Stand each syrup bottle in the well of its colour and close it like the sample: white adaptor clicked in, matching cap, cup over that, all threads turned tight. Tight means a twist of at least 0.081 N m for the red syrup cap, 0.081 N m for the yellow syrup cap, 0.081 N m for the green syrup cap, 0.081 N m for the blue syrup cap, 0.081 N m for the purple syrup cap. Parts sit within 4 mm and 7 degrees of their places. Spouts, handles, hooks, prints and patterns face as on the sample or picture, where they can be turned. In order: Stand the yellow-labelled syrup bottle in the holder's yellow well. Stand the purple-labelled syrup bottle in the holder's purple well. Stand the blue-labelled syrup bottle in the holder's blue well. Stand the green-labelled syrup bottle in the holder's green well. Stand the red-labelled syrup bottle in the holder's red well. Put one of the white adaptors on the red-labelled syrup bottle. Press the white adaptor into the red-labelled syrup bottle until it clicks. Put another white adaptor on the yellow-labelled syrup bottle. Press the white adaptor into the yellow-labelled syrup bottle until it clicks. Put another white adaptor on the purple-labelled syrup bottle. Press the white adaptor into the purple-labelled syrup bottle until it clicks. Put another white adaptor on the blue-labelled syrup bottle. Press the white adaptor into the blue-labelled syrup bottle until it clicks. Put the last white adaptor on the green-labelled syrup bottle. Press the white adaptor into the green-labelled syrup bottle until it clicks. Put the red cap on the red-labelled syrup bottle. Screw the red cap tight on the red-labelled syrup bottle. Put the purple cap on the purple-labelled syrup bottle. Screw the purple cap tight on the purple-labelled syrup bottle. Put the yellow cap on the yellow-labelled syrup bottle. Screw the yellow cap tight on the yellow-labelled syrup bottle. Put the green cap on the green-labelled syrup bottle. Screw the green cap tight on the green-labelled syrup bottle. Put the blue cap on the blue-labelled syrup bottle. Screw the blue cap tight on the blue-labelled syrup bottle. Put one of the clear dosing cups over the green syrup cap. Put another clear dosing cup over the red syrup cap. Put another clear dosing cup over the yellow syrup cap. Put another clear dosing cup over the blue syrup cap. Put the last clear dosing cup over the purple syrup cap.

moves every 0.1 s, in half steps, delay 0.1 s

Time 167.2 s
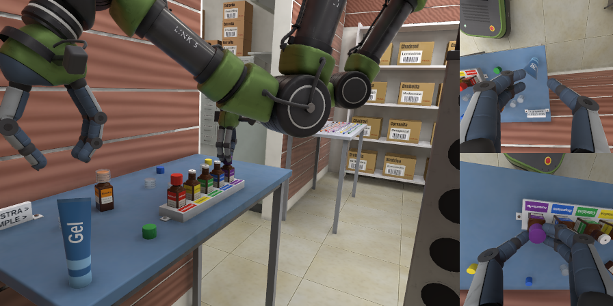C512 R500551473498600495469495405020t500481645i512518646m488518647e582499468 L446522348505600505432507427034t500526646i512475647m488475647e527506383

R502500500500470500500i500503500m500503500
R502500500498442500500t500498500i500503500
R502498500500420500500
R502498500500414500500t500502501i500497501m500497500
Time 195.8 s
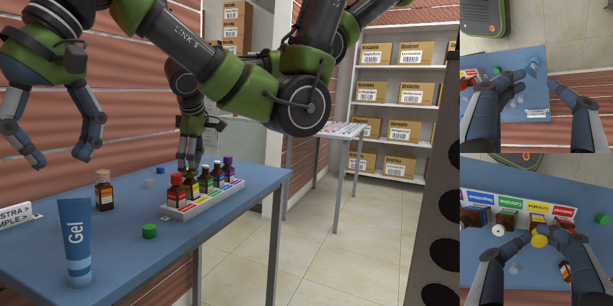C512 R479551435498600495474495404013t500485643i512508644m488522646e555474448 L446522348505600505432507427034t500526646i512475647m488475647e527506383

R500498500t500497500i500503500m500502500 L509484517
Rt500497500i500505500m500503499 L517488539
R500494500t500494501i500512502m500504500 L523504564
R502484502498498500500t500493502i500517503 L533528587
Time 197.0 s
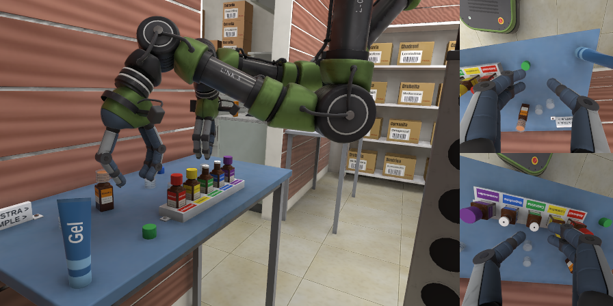C512 R488541449498600494480494402035t500474645i512526646m488525647e568489457 L459542385504600504432506427034t500526646i512475647m488475647e552509391

R576492608500492500500 L515598535
R576492608 L509576519
R578492608500500498500 L505556508
R576492608500504498500 L504532502
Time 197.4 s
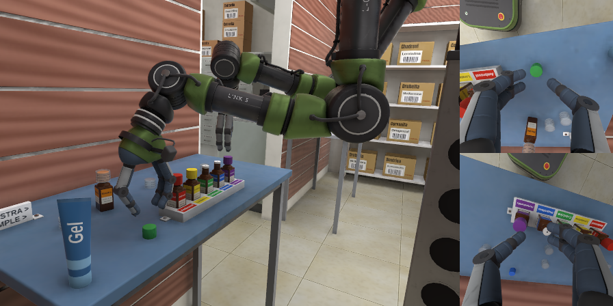C512 R500540468498600494484493401034t500474645i512525647m488525647e583499466 L461559393504600504432506427034t500526646i512475647m488475647e556509390

R576492608500506498500
R576492608502506500500
R576492608502508500500
R576492608502508500500
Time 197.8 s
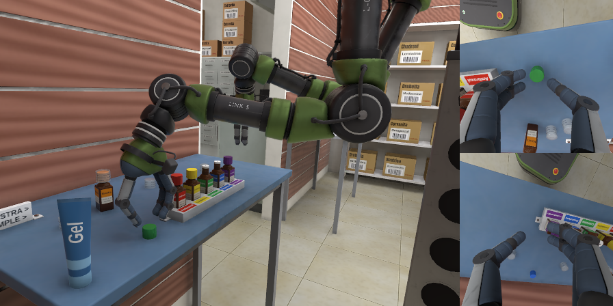C512 R513539487499600493482493402034t500474645i512525647m488525647e594504472 L462563393504600505432506427034t500526646i512475647m488475647e557509390

R576492608500508500500 L502498500
R576492608500508500500
R576492608500508500500
R576492606502508500500
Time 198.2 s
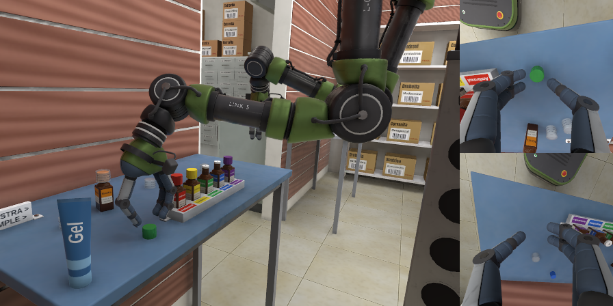C512 R524538503498600493478493403034t500474645i512525647m488525647e604507476 L462563393504600505432506427034t500526646i512475647m488475647e557509390

R572490602502508500500
R565492591502508500500
R556494579500508498500
R544496559
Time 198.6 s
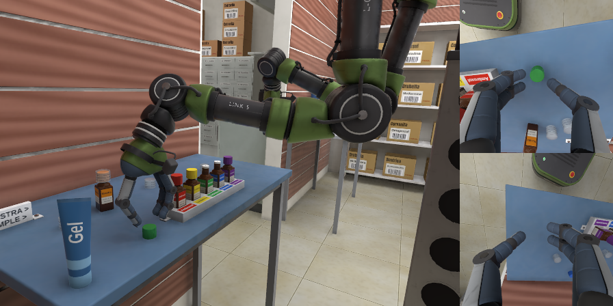C512 R538536523497600493472493404034t500474645i512525647m488525647e610508478 L462563393504600505432506427034t500526646i512475647m488475647e557509390

R531496542
R520496524502502500500
hold
hold
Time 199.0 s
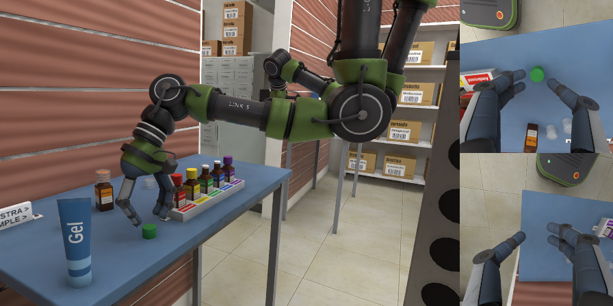C512 R544535532498600493470493405034t500474645i512525647m488525647e611508479 L462563393504600505432506427034t500526646i512475647m488475647e557509390

R502500500
hold
hold
hold
hold
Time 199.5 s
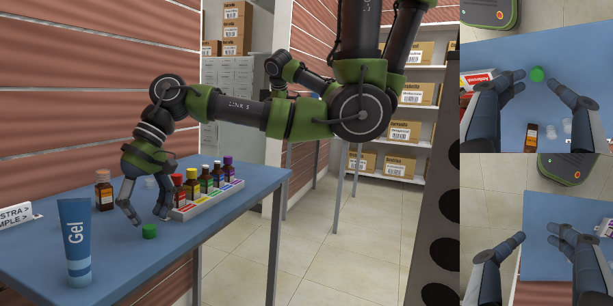C512 R545536532498600494469493405034t500474645i512525647m488525647e611508479 L462563393504600505432506427034t500526646i512475647m488475647e557509390

R500498498 L500498498
hold
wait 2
R502500500 L500514498
L500526496
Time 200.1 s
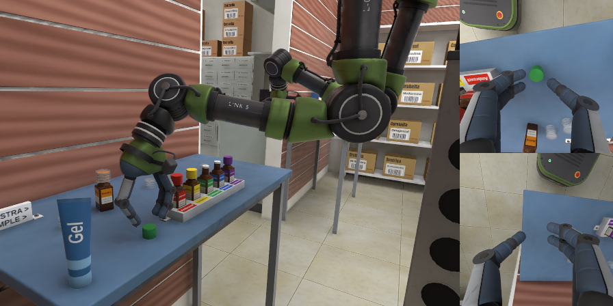C512 R545535532498600494469493405034t500474645i512525647m488525647e611508479 L461563393504600505432506427034t500526646i512475647m488475647e557509390

L502534496
L502532498t500495500i500505500m500505500
L502524498t500494500i500506500m500506500
L502516498
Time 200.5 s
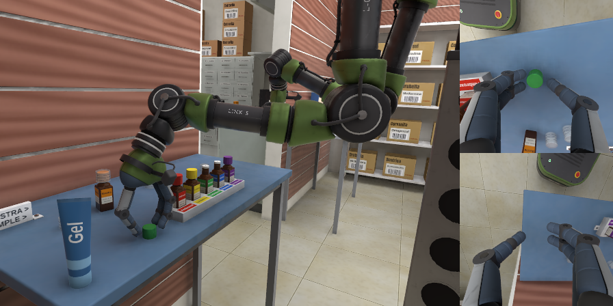C512 R545536532498600494469493405034t500474645i512525647m488525647e611508479 L461569393504600505432506427030t500524646i512477647m488477647e557509390

Lt500498499i500502499m500502499
Lt500491497i500507498m500507498
Lt500498500i500503500m500502500
Lt500491497i500507498m500507498
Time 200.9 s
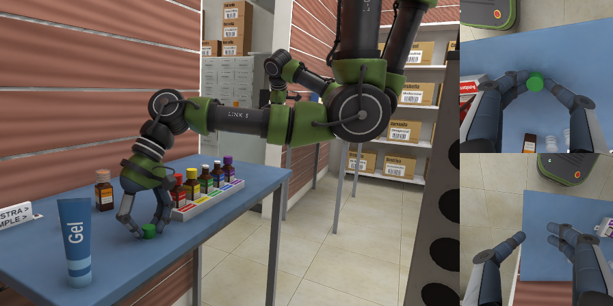C512 R545536532498600494469493405034t500474645i512525647m488525647e611508479 L461570392504600505432506427020t500519645i512482646m488482646e557509390

Lt500483493i500514495m500514495
L502496500t500479490i500517493m500517493
L502480500t500483492i500514494m500515494
L502460500t500484494i500514495m500515495
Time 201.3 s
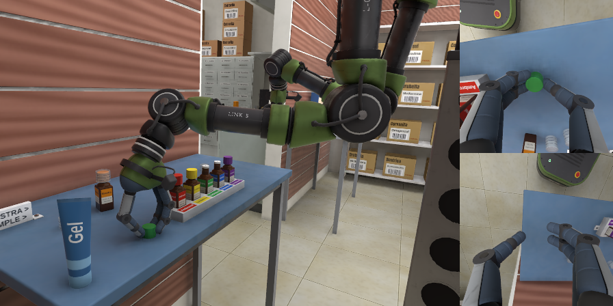C512 R545536532498600494469493405034t500474645i512525647m488525647e611508479 L461570392504600505432506427017t500516644i512483646m488482646e557509390

L504430504t500485494
L507406513t500484494m500515494
L514390527
L521388544500498500500
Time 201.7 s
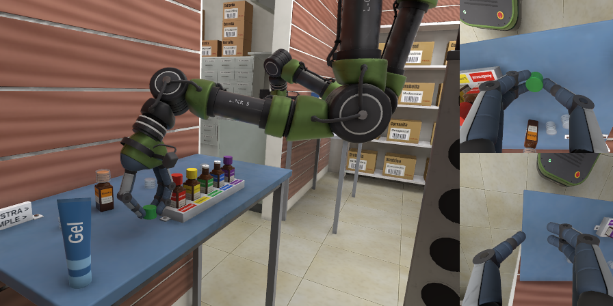C512 R545536532498600494469493405034t500474645i512525647m488525647e611508479 L462558394504600505432506427017t500517644i512483646m488483646e557509390

L529406564t500485494i500513495m500514495
L538428583m500513495
L546456602t500486495i500512496
L553478614500500498500
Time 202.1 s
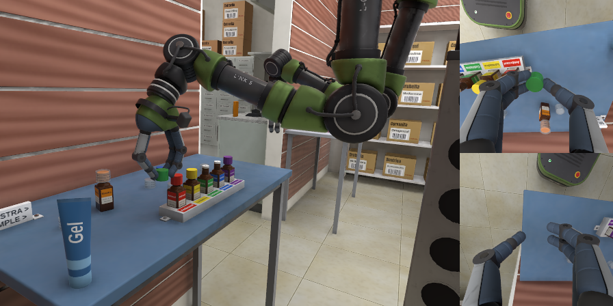C512 R545536532498600494469493405034t500474645i512525647m488525647e611508479 L466543403503600504432505427017t500517644i512483646m488483646e556509389

L557492623
L557498625
L555502623
L553504618502498500500t500487495i500511496m500512496
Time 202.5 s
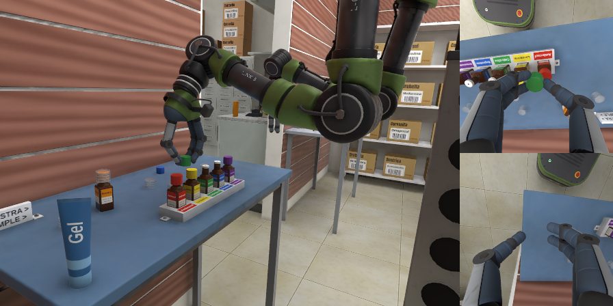C512 R545536532498600494469493405034t500474645i512525647m488525647e611508479 L475540423503600504432505426017t500517644i512483646m488483646e554509388

L548508604
L539512587i500510496
L529518560
L517520537
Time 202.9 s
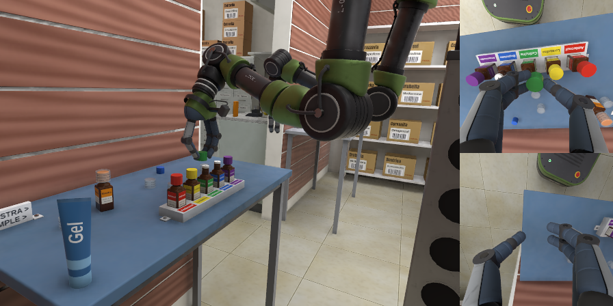C512 R545536533498600494469493405034t500474645i512525647m488525647e611508479 L484542444503600504433505426017t500517644i512483646m488483646e549509391

L509514519
L504508506500500498500
hold
hold
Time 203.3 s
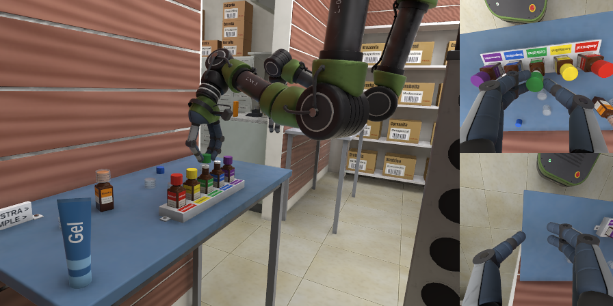C512 R545536532498600494469493405034t500474645i512525647m488525647e611508479 L485544447503600504433505426017t500517644i512483646m488483646e548509392

hold
L502504498
L502510498
L502518498
L502520498
